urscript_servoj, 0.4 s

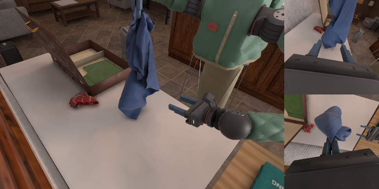R joints 112 36 -84 101 112 -104 -135, 708 -87 538, 0 0 -100, -41 91 0, 4. L joints 68 61 -73 110 146 -45 -73, 721 155 275, 0 -97 -26, -100 0 0, 61. Torso joints 684. Base. Camera 1146 394 736, -52 -53 -67, -72 69 1
servoj([1.9608, 0.6214, -1.4616, 1.7700, 1.9517, -1.8227, -2.3536]) # right
rq_move(245) # right
servoj([1.1794, 1.0630, -1.2680, 1.9229, 2.5492, -0.7869, -1.2722]) # left
rq_move(115) # left
set_torso([0.684])
set_base([0.000, 0.000, 0.0000])

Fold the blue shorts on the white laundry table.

servoj([1.9611, 0.6207, -1.4612, 1.7684, 1.9533, -1.8243, -2.3560]) # right
rq_move(255) # right
